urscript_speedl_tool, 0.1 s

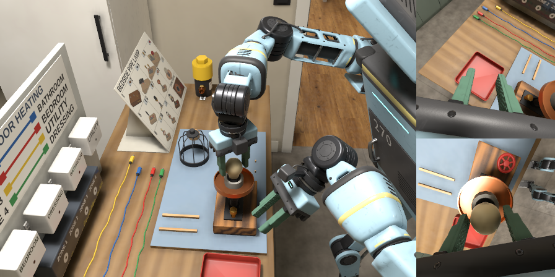R 37 709 735, 2 100 0, 90 -1 44, 56. L 88 688 543, -68 71 -18, -25 1 97, 35. Base. Camera 927, -3 64 77, 100 4 0

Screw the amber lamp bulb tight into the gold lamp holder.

speedl(in_tool([0.000, 0.000, 0.000, -0.02, 0.03, -2.13]), a=5) # right
rq_move(126) # right
speedl(in_tool([0.000, 0.000, 0.000, 0.00, 0.00, 0.00]), a=5) # left
rq_move(174) # left
set_base([0.000, 0.000, 0.00])
